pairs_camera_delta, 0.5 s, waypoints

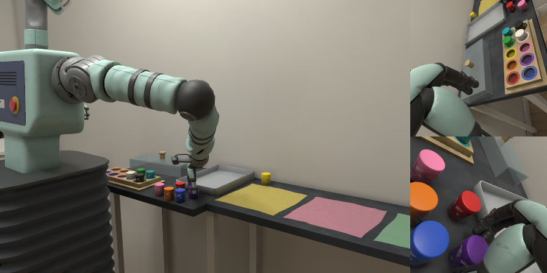R -40 172 1255, 1 98 18, -16 -18 97, 45, tips 13 10 105, 18 68 105, 3 68 106. L -536 -79 1560, 2 98 19, -99 0 10, 81, tips 13 10 103, 18 -89 104, 3 -90 105. Base. Camera 429, -2 -98 -18

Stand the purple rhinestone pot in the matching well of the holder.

R: position x=+0 y=+0 z=+0 grip=-14 thumb thumb_x=+0 thumb_y=+8 thumb_z=+0 index index_x=+0 index_y=-7 index_z=+0 middle middle_x=+0 middle_y=-9 middle_z=+0 | L: position x=+0 y=+0 z=+0
